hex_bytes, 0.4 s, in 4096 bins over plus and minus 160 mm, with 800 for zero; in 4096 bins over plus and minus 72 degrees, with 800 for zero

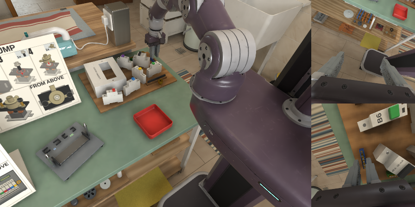R 27 629 902, 0 100 -2, -86 -1 -50, 18. L 198 458 -78, -43 77 47, 68 -5 73, 94. Base. Camera 1489, 4 75 66, 100 -5 0

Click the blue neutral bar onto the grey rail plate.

8027FD93B800800800CE5800800800800800800000800800800
